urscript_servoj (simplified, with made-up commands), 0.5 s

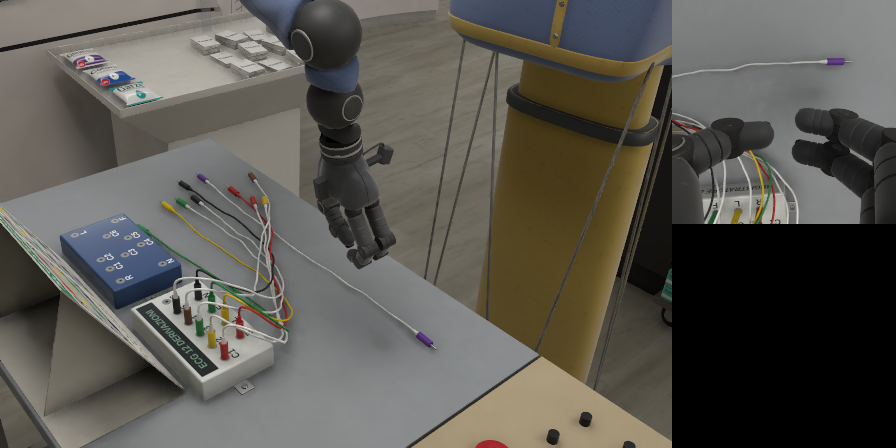R joints 85 24 -105 107 -74 1 98, 613 -9 160, -17 5 -98, 27 96 0, 16, tips 0 -20 159, 15 18 160, -15 18 160. Torso joints 927. Base. Camera 1383 606 836, -64 -55 -54, -67 75 3
servoj([1.4877, 0.4176, -1.8279, 1.8751, -1.2868, 0.0156, 1.7180])
rq_move(229)
set_thumb([0.000, -0.020, 0.159])
set_index([0.015, 0.018, 0.160])
set_middle([-0.015, 0.018, 0.160])
set_torso([0.927])
set_base([0.000, 0.000, 0.0000])

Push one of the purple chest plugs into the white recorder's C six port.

servoj([1.5783, 0.2294, -1.9976, 1.8984, -1.2029, -0.0441, 1.1738])
set_thumb([0.000, -0.020, 0.158])
set_base([0.000, 0.000, -0.0004])
